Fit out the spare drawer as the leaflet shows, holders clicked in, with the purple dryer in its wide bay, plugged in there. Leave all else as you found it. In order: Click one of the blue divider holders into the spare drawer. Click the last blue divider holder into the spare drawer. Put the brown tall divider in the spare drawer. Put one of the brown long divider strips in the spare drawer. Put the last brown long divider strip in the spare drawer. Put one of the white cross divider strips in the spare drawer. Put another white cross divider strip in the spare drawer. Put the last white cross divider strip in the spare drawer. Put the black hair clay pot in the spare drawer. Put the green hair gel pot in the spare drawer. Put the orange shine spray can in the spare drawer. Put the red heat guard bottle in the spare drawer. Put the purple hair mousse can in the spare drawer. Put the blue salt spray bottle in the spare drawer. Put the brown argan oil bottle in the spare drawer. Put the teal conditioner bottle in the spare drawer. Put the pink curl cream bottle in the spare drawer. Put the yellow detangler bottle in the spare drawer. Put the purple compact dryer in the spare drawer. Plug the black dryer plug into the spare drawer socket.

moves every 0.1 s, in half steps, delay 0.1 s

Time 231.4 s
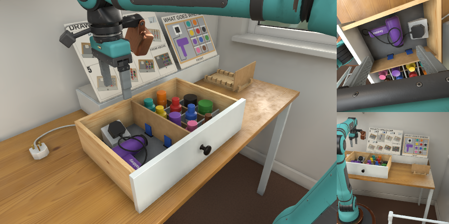C532 R466560376500600501435499576090

hold
hold
hold
hold
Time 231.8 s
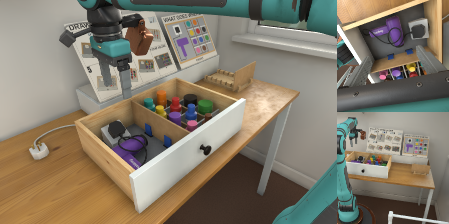C532 R466560376500600500435500576090

hold
hold
hold
hold
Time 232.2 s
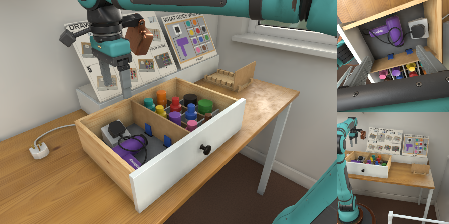C532 R466560376500600500435500576090

done
